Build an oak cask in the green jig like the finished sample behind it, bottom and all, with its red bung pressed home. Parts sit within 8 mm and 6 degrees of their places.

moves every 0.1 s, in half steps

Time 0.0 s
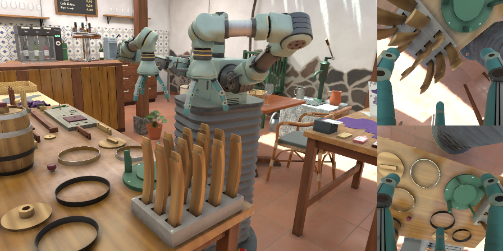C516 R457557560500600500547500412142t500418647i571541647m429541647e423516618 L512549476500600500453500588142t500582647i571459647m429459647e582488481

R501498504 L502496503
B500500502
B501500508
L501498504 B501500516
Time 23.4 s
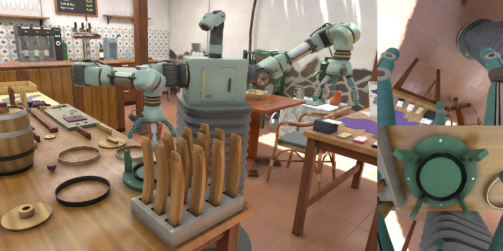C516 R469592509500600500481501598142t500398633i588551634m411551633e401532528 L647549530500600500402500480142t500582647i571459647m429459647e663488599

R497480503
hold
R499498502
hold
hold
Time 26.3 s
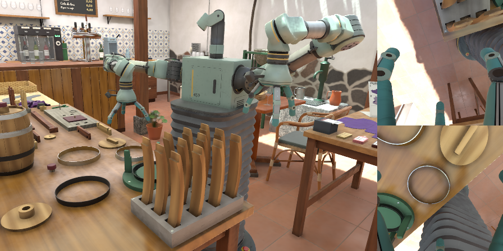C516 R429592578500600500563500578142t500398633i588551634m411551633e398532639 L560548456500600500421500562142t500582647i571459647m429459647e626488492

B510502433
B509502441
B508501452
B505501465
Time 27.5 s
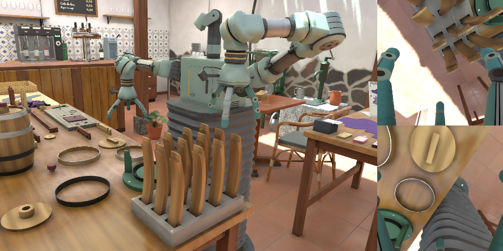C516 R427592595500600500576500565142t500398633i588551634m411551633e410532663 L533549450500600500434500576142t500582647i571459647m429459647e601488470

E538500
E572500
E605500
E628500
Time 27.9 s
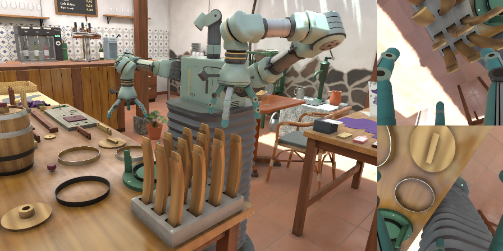C516 R427592595500600500576500565142t500398633i588551634m411551633e410532663 L533548450500600500434500576142t500582647i571459647m429459647e601488470

E638500
E633500
E614500
E582500
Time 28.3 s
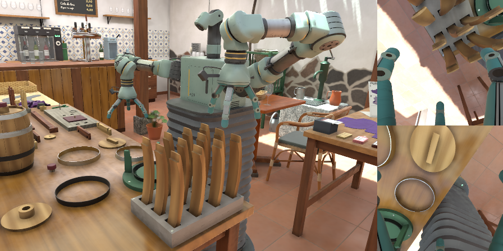C516 R427592595500600500576500565142t500398633i588551634m411551633e410532663 L533549450500600500434500575142t500582647i571459647m429459647e601488470

hold
hold
hold
hold
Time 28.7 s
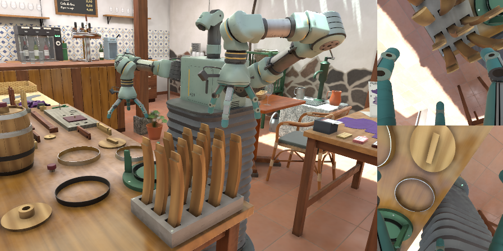C516 R427592595500600500576500565142t500398633i588551634m411551633e410532663 L533548450500600500434500576142t500582647i571459647m429459647e601488470

hold
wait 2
R474520506500492500500t500508506i494496505m506496505
R444544510500482500500t500513510i489494509m511494509
R414570515500472500500t500513509i490494508m510494508
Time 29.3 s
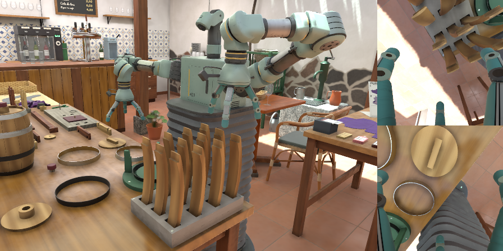C516 R421596595500600500572500569142t500408641i582547639m418548639e411533665 L533549450500600500434500576142t500582647i571459647m429459647e601488470

R400582518500468500500t500512507i489494508m511494508
R406578519499470502500t500511504i489494506m512493506
R422562516500476503500t500508503i490494505m511494505
R454536509500484503500t500505501i491494502m509495502
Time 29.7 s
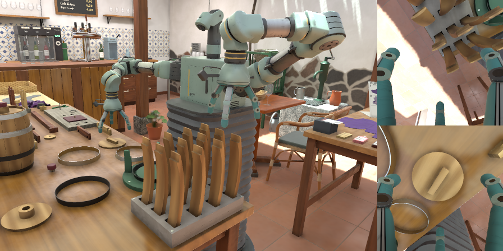C516 R406609598500600500560500580142t500420646i569540646m431540646e412537667 L533548450500600500434500575142t500582647i571459647m429459647e601488470

R479516505t500503501i489494501m510494501
Rt500504500i490494500m511494500
Rt500506500i490494500m510494500
Rt500510500i491494500m510494500
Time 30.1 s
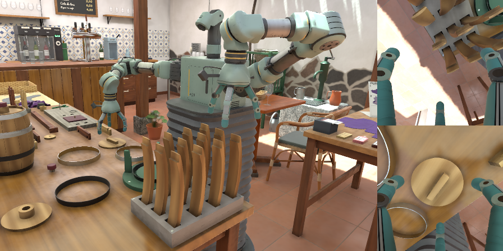C516 R404610599500600500558500582123t500425647i558533647m442534647e412537667 L533548450500600500434500576142t500582647i571459647m429459647e601488470

Rt500510500i490494500m511494500
Rt500509500i490495500m511494500
Rt500508500i490495500m510494500
Rt500508500i490494500m510494500
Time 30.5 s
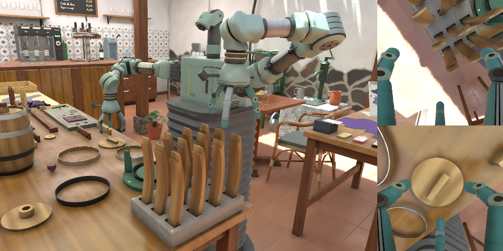C516 R404610599500600500558500581093t500439647i545526647m456526647e412537667 L533548450500600500434500576142t500582647i571459647m429459647e601488470

Rt500509500i490494500m510494500
Rt500509500i490494500m510494500
Rt500510500i490494500m510494500
Rt500509500i489494500m510494500
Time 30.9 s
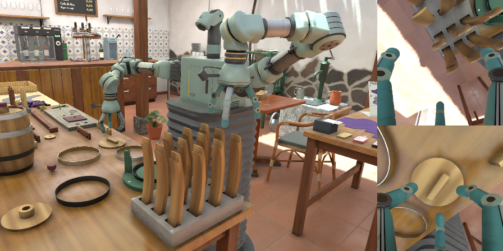C516 R404610598500600500558500581067t500450647i533519647m468519647e412537667 L533548450500600500434500576142t500582647i571459647m429459647e601488470

Rt500511500i490494500m509495500
Rt500512500i495497500m504497500
Rt500512500i496498500m503498500
Rt500513500m502499500
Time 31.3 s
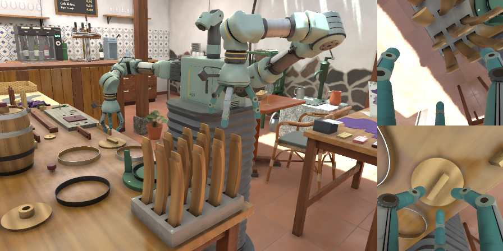C516 R404610598500600500558500581049t500463647i526515647m474515647e412537667 L533548450500600500434500576142t500582647i571459647m429459647e601488470

Rt500504499i493496498m507496498
Rt500503500i499500500m501500500
Rt500502500
Rt500503500
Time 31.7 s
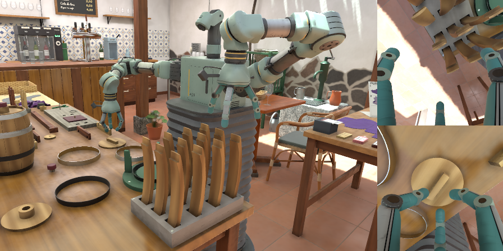C516 R404610598500600500558500581040t500470647i523514647m476514646e412537667 L533548450500600500434500576142t500582647i571459647m429459647e601488470

hold
R503496500i501500500
hold
hold
R506522499498504499500
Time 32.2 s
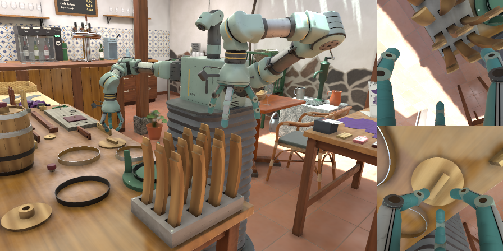C516 R404610598500600500558500581041t500471647i524514647m476514647e412537667 L533548450500600500434500576142t500582647i571459647m429459647e601488470

R508548499498508499500
R510564500498510499500
R510562500
R506556502499504502500
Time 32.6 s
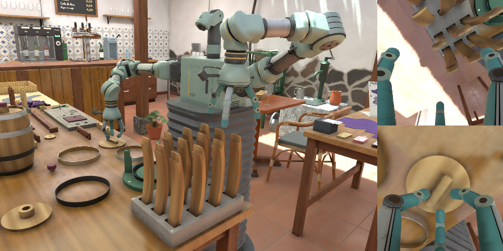C516 R406619598501600500562500579041t500471647i525514647m476514647e411540665 L533548450500600500434500576142t500582647i571459647m429459647e601488470

R504548501
R502532501
hold
hold
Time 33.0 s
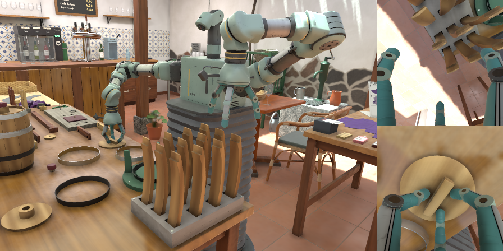C516 R406626598500600500562500578041t500471647i524514646m476514646e411543664 L533548450500600500434500576142t500582647i571459647m429459647e601488470

R502502501
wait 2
Rt500509500i493496500m507496500
Rt500512500i490494500m510494500
Rt500512500i490494500m510494500
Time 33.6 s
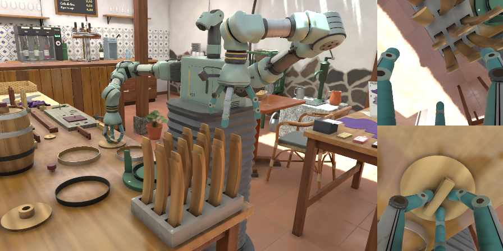C516 R406625598500600500562500578030t500478647i520512647m480512647e411543664 L533549450500600500434500576142t500582647i571459647m429459647e601488470

Rt500504500i490494500m510494500
Rt500507496i493495495m507495495
Rt500516491i484489489m515490489
Rt500523487i479486484m520486484
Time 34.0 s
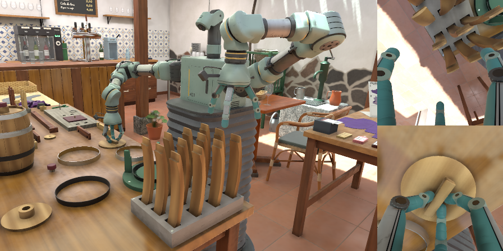C516 R406626598499600499562501578017t500480646i512510644m489509644e411543664 L533549450500600500434500575142t500582647i571459647m429459647e601488470

Ri484486488m515486488
R502494504i489485491m511485491
R502482504i492485492m509485492
R504460501i492484492m509484492
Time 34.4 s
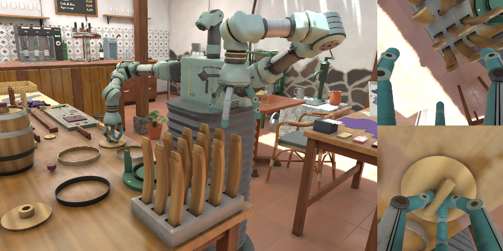C516 R406625598500600499562501578011t500481646i507509642m494509642e411543665 L533548450500600500434500575142t500582647i571459647m429459647e601488470

R509432491e497474498
R525418468500498500500i486487489m514487489
R549420434500494500500
R571432406501492498500
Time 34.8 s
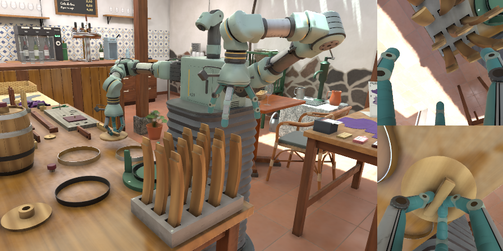C516 R409614593500600499561501579011t500481646i506509642m494509642e409538662 L533548451500600500434500576142t500582647i571459647m429459647e601488470

R583442389501490498500
R586446385500490500500
R588446386500490500500
R588446386500490500500e468472343
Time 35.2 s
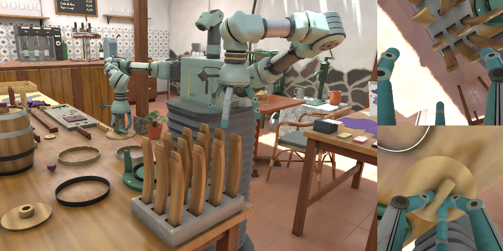C516 R425603571500600500556500583011t500481646i506509642m494509642e401535640 L533549450500600500434500576142t500582647i571459647m429459647e601488470

R588448388500490500500e481468340
R587448387500490500500
R587448387498490499500
R586448384498490499500
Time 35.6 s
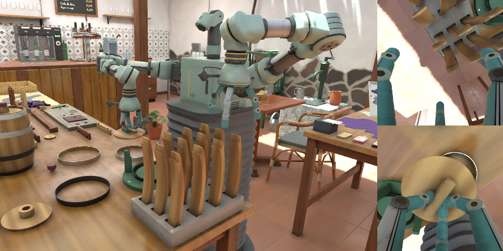C516 R440595551500600500551500586011t500481646i506509642m494509642e399530612 L533549450500600500434500575142t500582647i571459647m429459647e601488471

R588452386498490499500
R589462384500490500500
R590476382500490500500
R590494382498490499500
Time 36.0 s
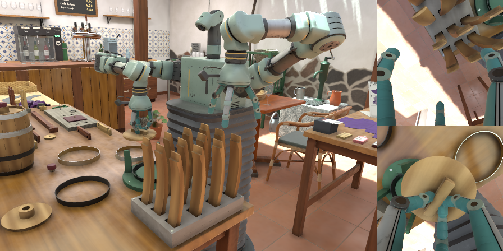C516 R455589531500600500546500589011t500481646i506509642m494509642e406526585 L533549450500600500434500576142t500582647i571459647m429459647e601488471

R589512384498490499500
R581522395498490499500
R565524414i487486489m512486489
R547518440497494500500
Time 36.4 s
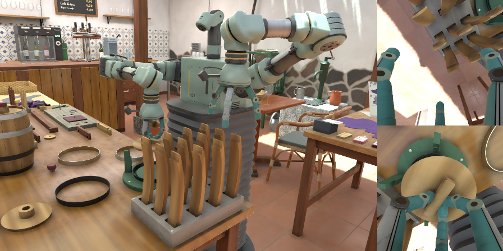C516 R468593513500600501541499591011t500481646i506509642m494509642e417528564 L533549450500600500434500576142t500582647i571459647m429459647e601488471

hold
R510502490
hold
hold
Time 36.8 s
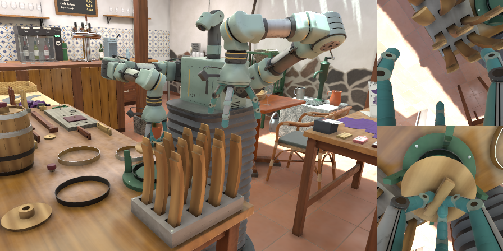C516 R470594510500600500540500592011t500481646i506509642m494509642e420529560 L533548450500600500434500576142t500582647i571459647m429459647e601488471

hold
hold
hold
R499496504
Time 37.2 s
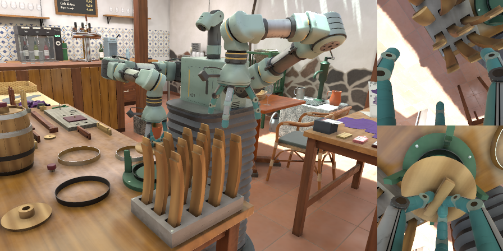C516 R470594510500600499540500592011t500481646i506509642m494509642e420529560 L533549450500600500434500575142t500582647i571459647m429459647e601488471

R498496506
hold
hold
hold
R502526504496500502500
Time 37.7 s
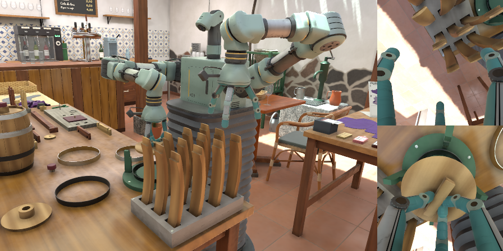C516 R470594510500600499540500592011t500481646i506509642m494509642e420529560 L533549450500600500434500576142t500582647i571459647m429459647e601488471

R503556502495500504500
R502584504495500504500
R502590501
R500586503
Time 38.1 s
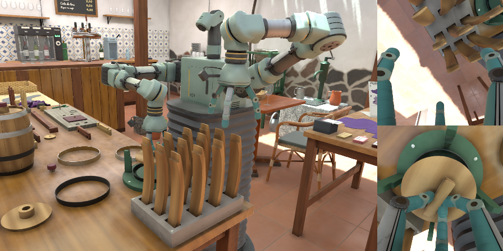C516 R470606510498600497540503592011t500481646i506509642m494509642e420537559 L533549450500600500434500576142t500582647i571459647m429459647e601488471

R500574503
R500560503
R502548504
R500530503
